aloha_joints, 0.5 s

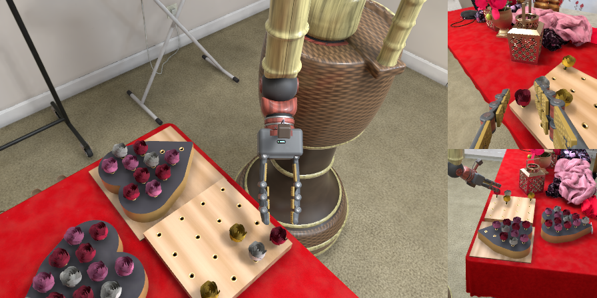R joints -42 19 51 112 151 58 -2, 337 437 109, 25 78 -57, 95 -30 0, 47. Torso joints 249. Camera 561 750 747, -19 -62 -76, -96 29 0
[-0.741, 0.340, 0.898, 1.954, 2.634, 1.011, -0.031, 0.35, 0.249]

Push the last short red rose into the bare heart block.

[-0.779, 0.394, 0.877, 1.894, 2.662, 0.929, -0.013, 0.21, 0.249]
